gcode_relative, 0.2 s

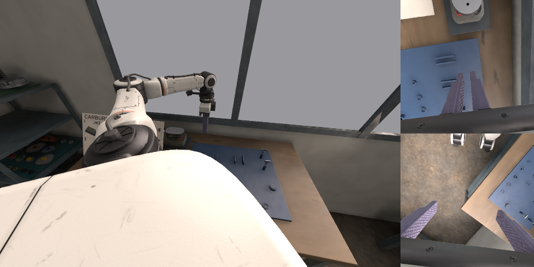R 441 5 423, 0 0 -100, 0 100 0, 128. L 328 625 157, 0 0 -100, 49 87 0, 14. Base. Head 70 38. Camera 100 81 587, 27 74 -61, 94 -34 0

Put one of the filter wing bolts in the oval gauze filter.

T2 G91 G1 X35.5 Y-30.8 Z0.2
